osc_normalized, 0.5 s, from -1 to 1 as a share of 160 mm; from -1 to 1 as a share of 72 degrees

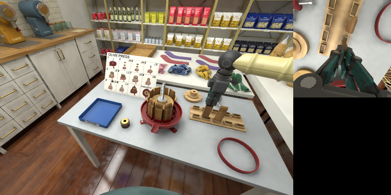R 684 -242 912, -1 0 -100, -99 12 1, 8. Head 11 40. Camera 134 15 1354, 75 14 -64, 19 -98 0

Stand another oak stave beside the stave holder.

[-0.025, -0.075, 0.037, -0.006, -0.001, -0.007, 1.00, 0.000, 0.000]
